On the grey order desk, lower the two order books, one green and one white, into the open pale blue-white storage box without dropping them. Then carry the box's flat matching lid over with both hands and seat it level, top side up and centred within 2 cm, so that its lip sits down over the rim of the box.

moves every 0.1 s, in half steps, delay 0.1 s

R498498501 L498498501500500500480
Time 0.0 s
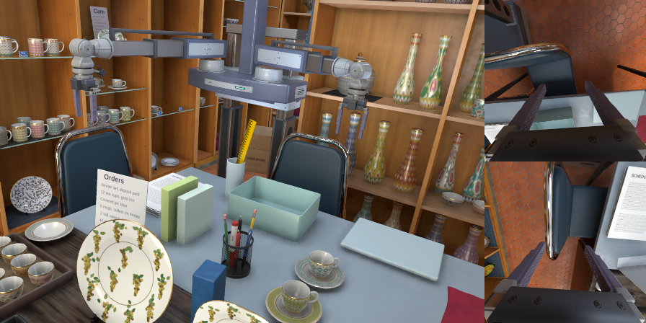C520 R361590582500600500583500445080e374528603 L610590594500600500584500445080e594528613

R500498496498500501500 L495498487
R503498490496498501500 L487498467497500499500
R507498480494498502500 L474498440493500499500
R508498473493496505500 L460498417490500497500
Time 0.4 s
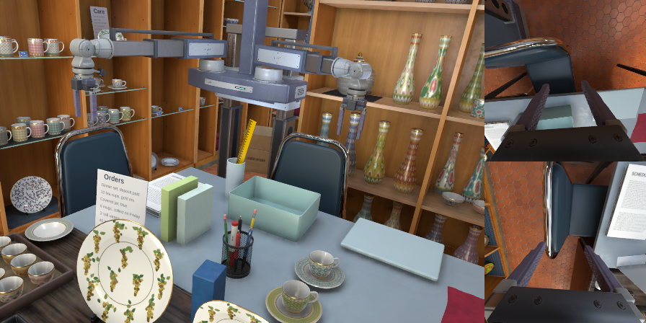C520 R361590581499600498584500446080e375528603 L608590589500600499584499445061e593528611

R509498468491496506500 L450496404490500497500
R511498468491496506500 L443496400490500497500
R511496470491496506500 L439496406489500500500
R511496470491496506500 L435496408489502500500
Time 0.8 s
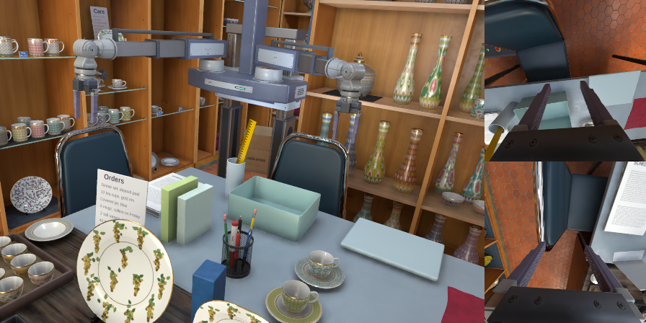C520 R363590574495600493585500448080e378528600 L598590570502600492583494445060e586528598

R511496470491496504500 L431494409489502500500
R511496470491496504500 L427494411490500502500
R511496470491496504500 L423494417488500503500
R512494471491496506500 L421494422488500503500
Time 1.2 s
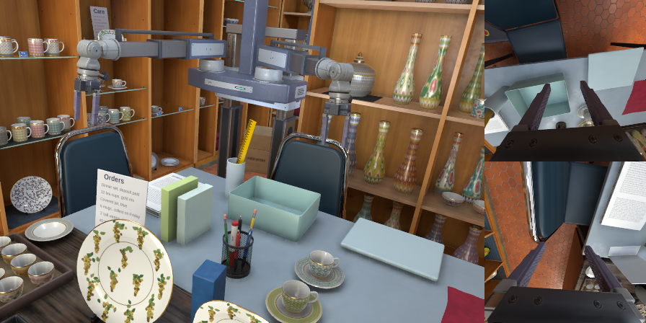C520 R366590567492599487587500450080e382528598 L583590551502599486583491445060e575528585

R512494471491496506500 L416494424489500504500
R513494473491496504500 L414494427491500504500
R513494473491496504500 L412494432491502504500
R513494473491496504500 L409492435491502506500
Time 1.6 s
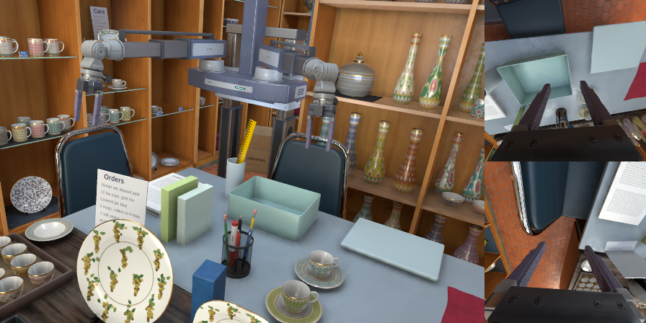C520 R368589561490598481588500453080e386528596 L566589535500598479583489446060e562528574

R513494473493496503500 L406492438491500506500
R513492473493498503500 L403492440491500506500
R514492475491498506500 L400492445491500506500
R512492476491496506500 L400492450490502508500
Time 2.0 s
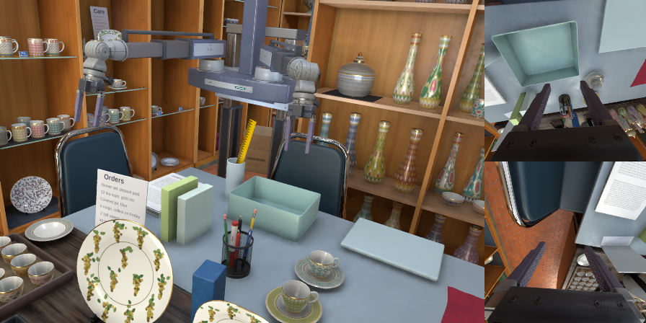C520 R371588555488596475589500455080e390528594 L546588523496596473584488446060e548528565

R514492475491496504500 L397492453490502508500
R514492475493496503500 L396492456492500507500
R514492477493496503500 L396490460494500507500
R514490477493496503500 L393490463493500509500
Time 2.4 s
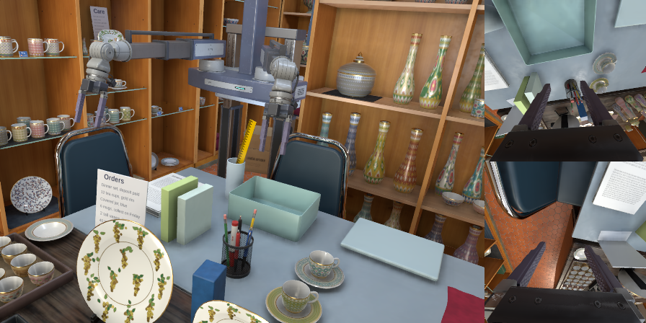C520 R374587550485594470590500457080e393528592 L525587513491594468584490447060e533528559

R514490477493498503500 L392490468493502509500
R514490477493498503500 L392490472495502509500
R515490479493496503500 L391490475495500509500
R515490479493496503500 L390490478496500510500
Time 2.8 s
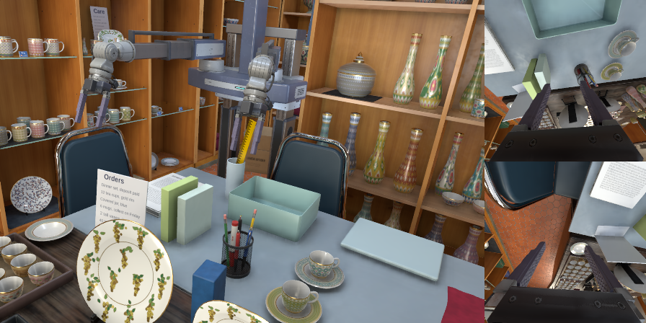C520 R377585545484592464591500459080e397528590 L503586506486592465584493446060e517528554

R515490479493498503500 L389490482496502510500
R515490479493498503500 L387490487496502510500
R513490480493496503500 L393490491495502509500
R512490482493496503500 L403490494497500508500
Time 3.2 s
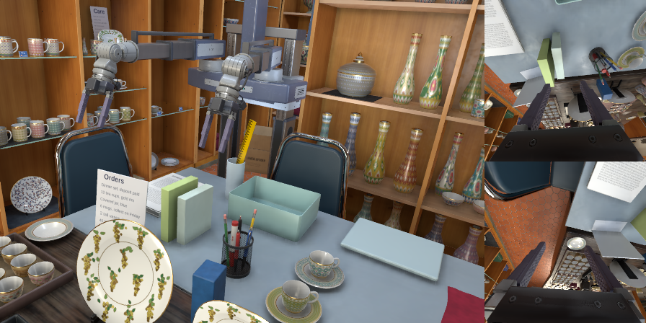C520 R380584540483590459592500461080e400528589 L480584503479590462584497446060e501528551

R512490487494498502500 L419490496497500508500
R509492490496498501500 L439492499499500507500
R507494495 L464494502
R502496499498500501500 L486496502
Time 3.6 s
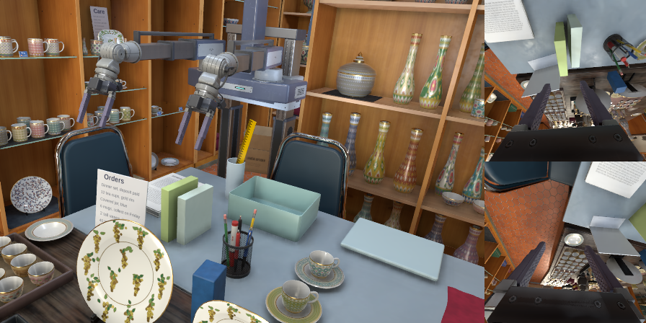C520 R382583537482588456593500463080e403528588 L464583502475589461584500446060e488528550

hold
hold
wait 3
L501496504
R500496504
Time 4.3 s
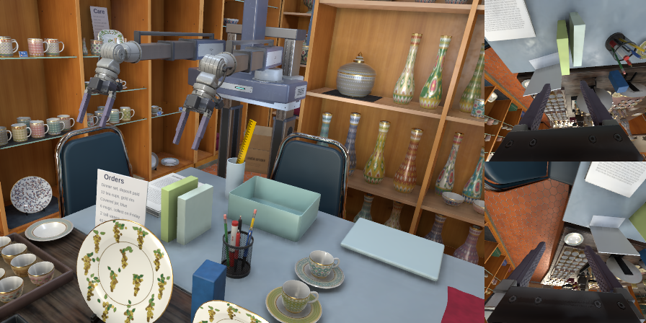C520 R382583537482588456593500463080e403528588 L463583502475588461584500446060e487528550

hold
hold
hold
R501500502 L499498503
R501508502e499510498 L499506503e501510502
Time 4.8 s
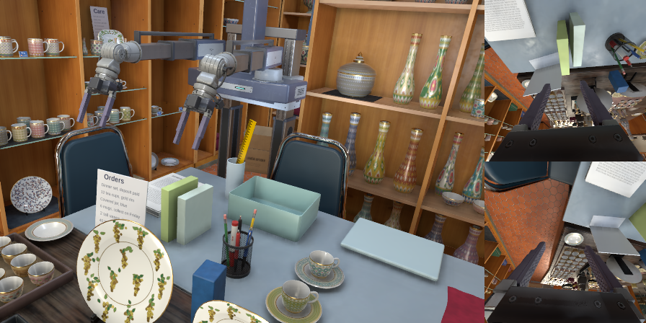C520 R382583537482588456593500463080e403528588 L463583502475588461584500446060e487528550

R501522502e500524500 L499520503e501524502
R500538500e497538499 L501538502e499538498
R500552500e496546495 L500552500e498546494
R501558502e495548493 L500558500e497548493
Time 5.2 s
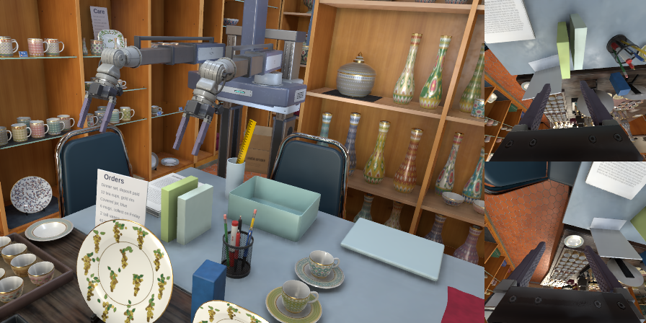C520 R382588537482588456593500463080e403532588 L463589502475589461584500446060e487532550

R501556502e496548495 L499554503e499548496
R501552502e497546499 L500552504e500546500
R501552502e497546499 L501552502e500546500
R501552502e498546501 L501550502e502546499
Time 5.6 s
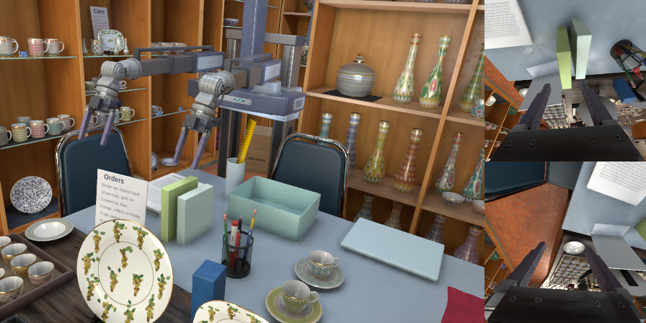C520 R382599537482589457593500463080e403542587 L463599502476589462584500446060e486542550

R499544503e500546504 L501542502e504546505
R499528503e501536508 L501528502e506536509
hold
L501496502498500501500
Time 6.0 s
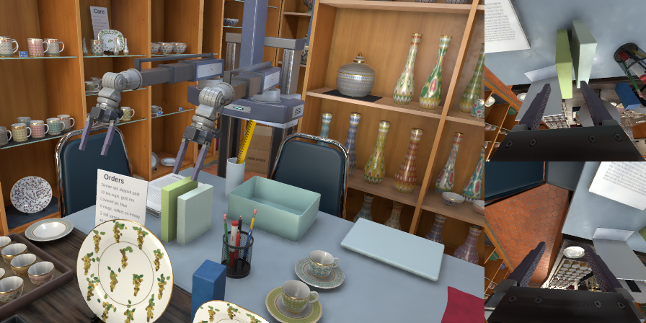C520 R382607537482588456593500463080e403551588 L463607502475588461584500446060e487551550

hold
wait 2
R501498502
R501506502e500510500 L498506501e499510498
R501520502e500524500 L498520501e499524498
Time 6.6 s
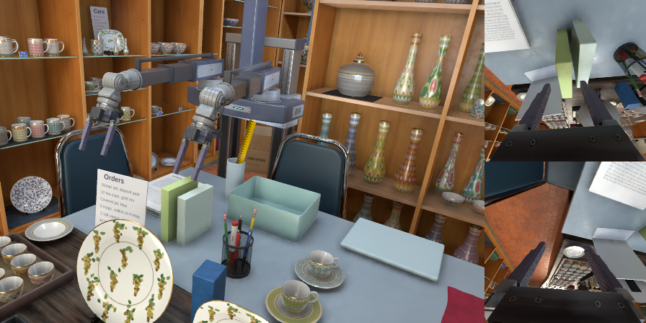C520 R382607537482588456593500463080e403551588 L463607502475588460584500446060e487551551

R501532502e498534501 L499532503e500534500
R500530500e498532501 L501530502e502532499
L501516502
hold
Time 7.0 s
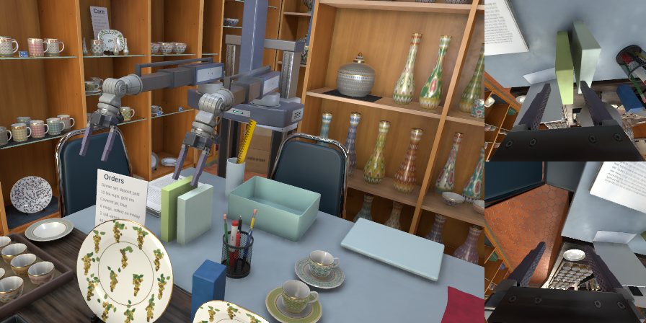C520 R382612537482588456593500463080e403557588 L463613502475588460584500446060e487557551

hold
L501498502500500500460
R501498502 L501498502500500500460
L501498502500500500460
hold
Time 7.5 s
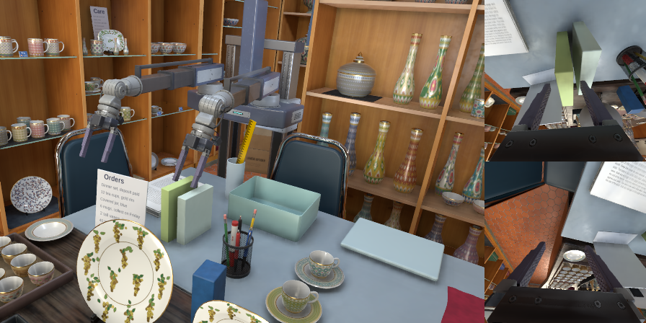C520 R382613537482588456593500463080e403558588 L463613502475588460584500446060e487558551

hold
L499498503500500500460
L499498503500500500460
hold
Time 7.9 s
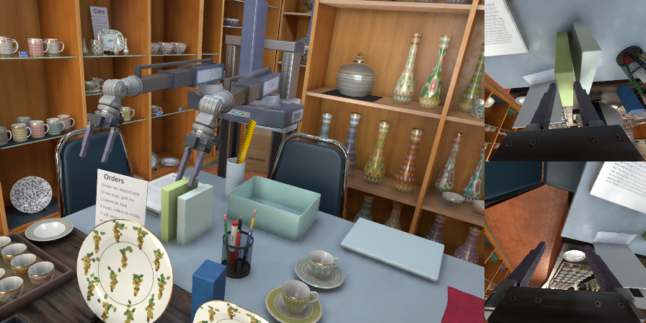C520 R382613537482588456593500463080e403558588 L463613502475588461584500446032e487558551

hold
hold
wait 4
R499492503 L500492500
R499482503e499486503 L500482500e502486499
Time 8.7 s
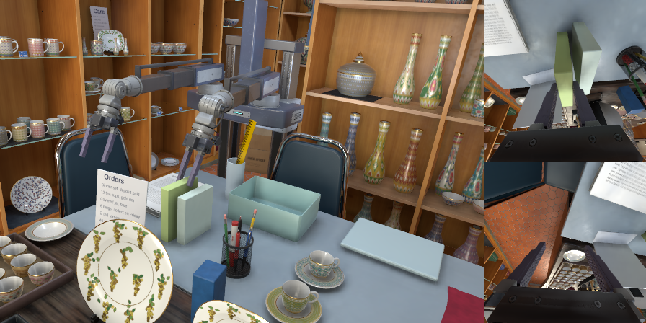C520 R382613537482588456593500463080e403558588 L463613502475588461584500446029e487558551

R501470502e498474501 L501468502e502474499
R501456502e498462501 L501456502e503462503
R501446502e500456504 L501444504e505456507
R501438502e501452508 L501434502e506452510
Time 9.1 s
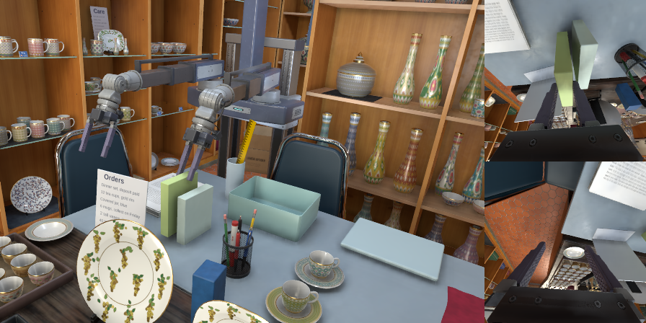C520 R382607537482588455593500463080e403553588 L463607502475588461584500446029e487553550

R501436504e502454510 L500434504e506454510
R501440504e500454506 L501438502e502454506
R499440503e499454503 L501438502e501454504
R498442501e498454501 L501440502e503454501
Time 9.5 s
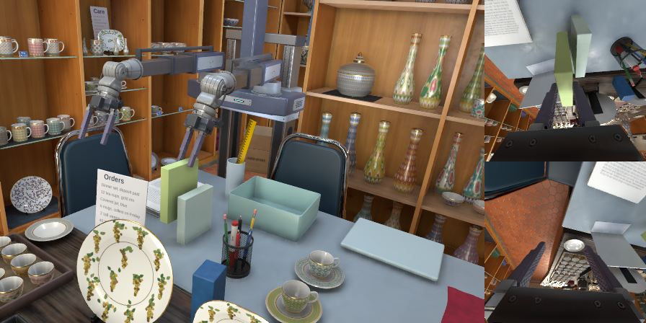C520 R382597537481587454593500463080e403543589 L463598502474587459584500446029e488543552

R499440503e499454503 L500438504e501454504
R501442502e501454502 L499438503e501454504
R501440502e501454504 L501436502e501454504
R501442502e501454502 L501440502e503454501
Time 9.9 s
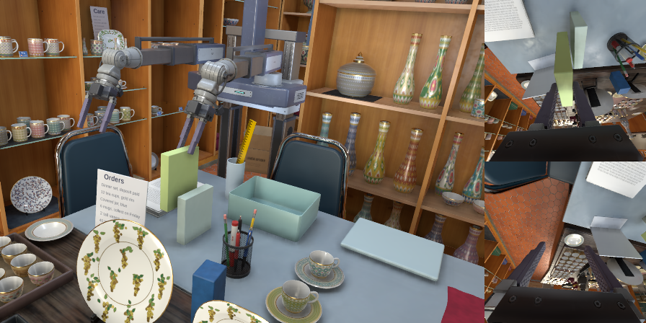C520 R382586537481587454593500463080e403533589 L463586502474587459584500446029e488533552

R501442504e499454503 L501440504e503454501
R501440504e499454503 L499438503e501454504
R501442502e499454503 L499438503e501454504
R501440502e498454501 L501438502e501454502
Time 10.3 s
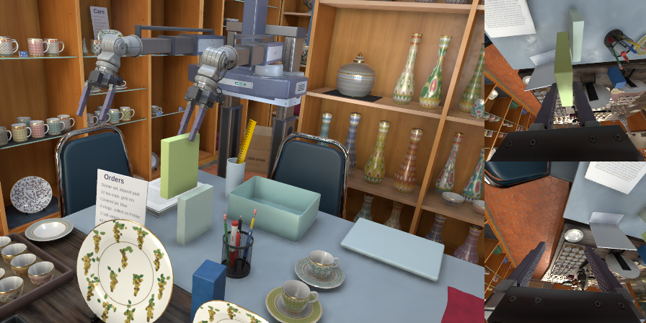C520 R382577537481587454593500463080e403523589 L463578502474587459584500446029e488523551

R499444503e497454499 L501442504e500454500
R499454503e496454495 L501452504e498454494
R499466503e495466493 L499464503e497466493
hold
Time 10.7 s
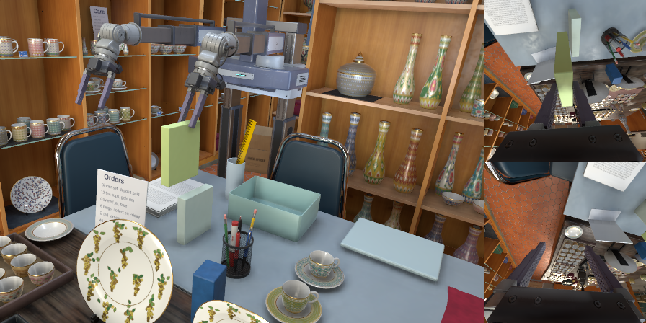C520 R382567537482588456593500463080e403513589 L463567502475588461584500446029e487513551

L499494503498500501500
hold
hold
L519498493503498503500
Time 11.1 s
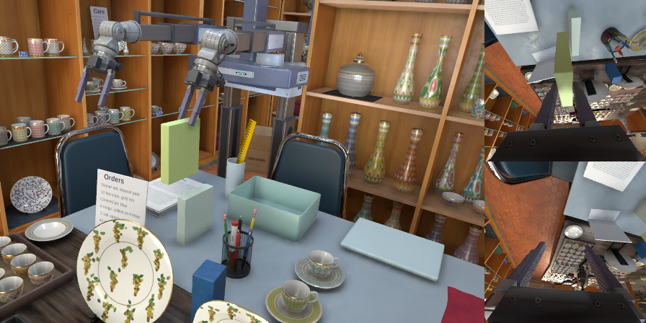C520 R382566537482588456593500463080e403511588 L463566502475588460584500446029e487511551

L542500481511496506500
L569502468518492512500
L588502460522490517500
L599498462523490519500
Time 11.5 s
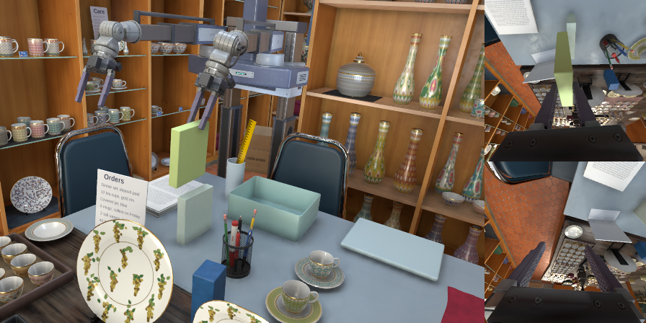C520 R382566537482588456593500463080e403511588 L473567497470590468586510450029e495511544

L602494470523492519500
L602490485521492520500
L605484494520492522500
L603480508516494524500
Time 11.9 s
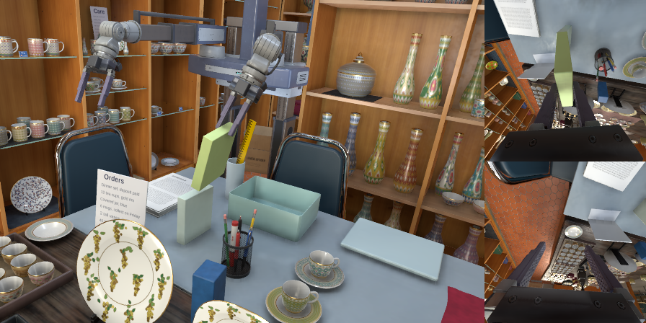C520 R382566537482588456593500463080e403511588 L494567491459589481586530458029e518511529

L603476519516494524500
L598472534514496524500
L596468546512496523500
L588466557510496524500
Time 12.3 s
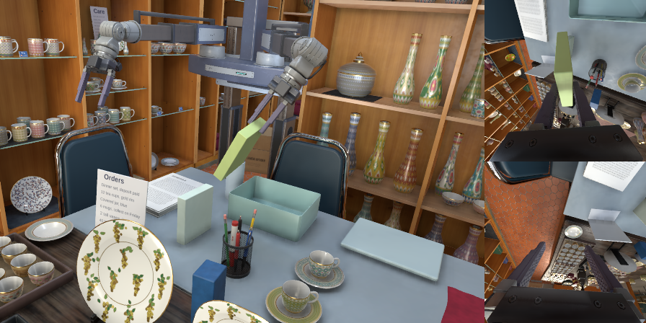C520 R382566537482588456593500463080e403511588 L515563495444582489580549465029e544511527

L582464564508498525500
L577462573505498524500
L570460578505498524500
L562458585503500525500
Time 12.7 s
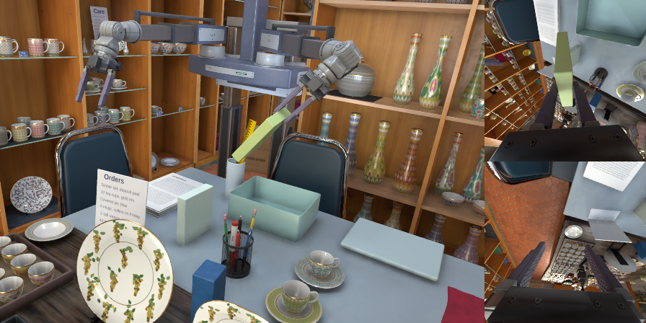C520 R382566537482588456593500463080e403511588 L532556508431572492571564470029e566511536

L558458586503500523500
L551460583500500522500
L541462574499500520500
L531468561500500515500
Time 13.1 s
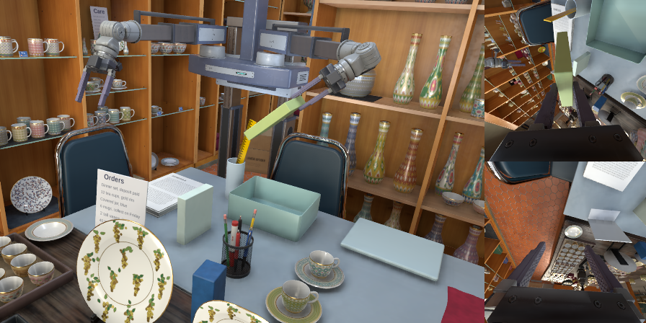C520 R382566537482588456593500463080e403511588 L543549524421561493560575471029e582511551

L520476546498500512500
L510484524
L502490510
L499492503501500502500
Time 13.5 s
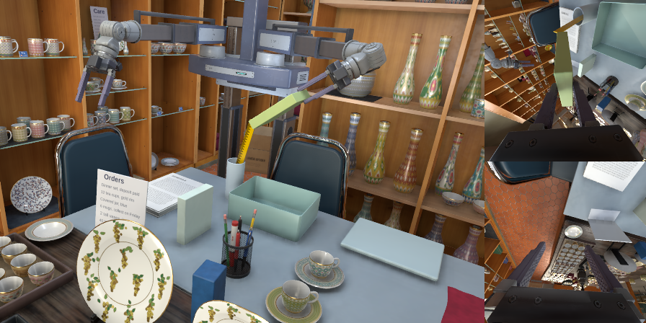C520 R382566537482588456593500463080e403511588 L547546532417555492555578470029e589511560

hold
hold
L499494503501502502500
hold
R499502503 L499498503
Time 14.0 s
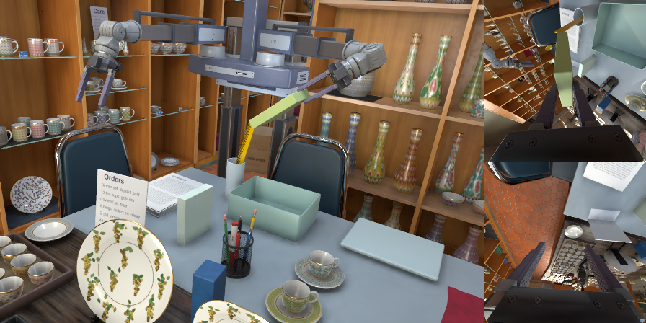C520 R382566537482588456593500463080e403511588 L547546532417555493555578470029e589511560

R499508503e500512500 L499504503e503512501
R499518503e500520500 L499514503e503520501
R499526503e500528500 L499522503e500528500
R499534503e500538500 L499530503e501538502
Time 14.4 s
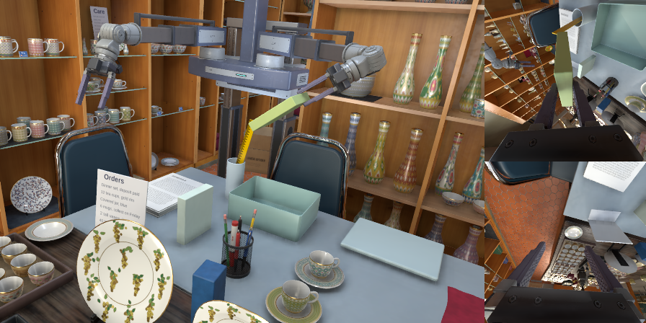C520 R382569537482588456593500463080e403513588 L547549532417555493555578470029e589513560

R499542503e499542498 L499538503e500542500
R499548503e499546496 L499544503e498546501
R498556501e497548493 L499552503e496548501
R498558501e497546493 L499552503e496546501
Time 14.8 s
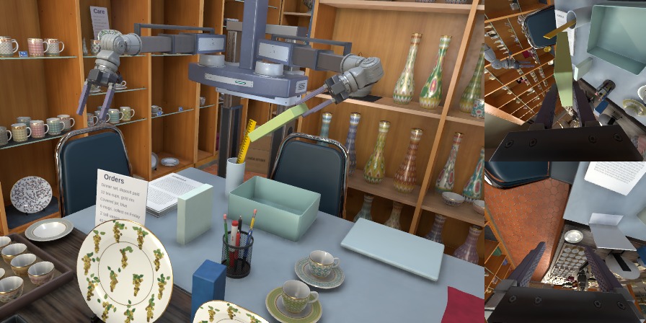C520 R382578537482588456593500463080e403521588 L547558532417556493555578470029e589521560

R499556503e496546495 L497548503e498546501
R500552504e498546501 L499544503e500546500
R499552503e498546501 L499546503e500546500
R499552503e499546498 L499546503e502546499
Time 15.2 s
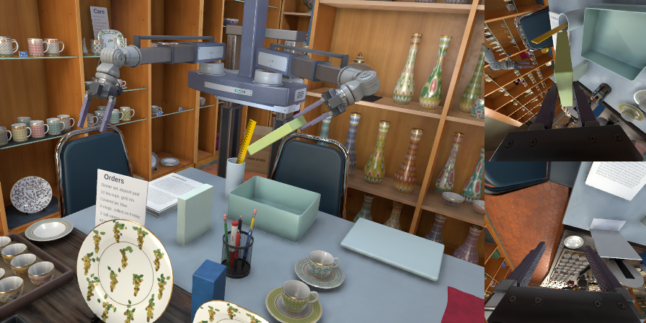C520 R382588537482589457593500463080e403531587 L547568532418557493556577470029e589531560

R499552503e499546498 L499546503e500546500
R499552503e500546500 L499544503e502546499
R499552503e499546498 L499544503e502546499
R499554503e499546498 L499546503500500506500e500546500
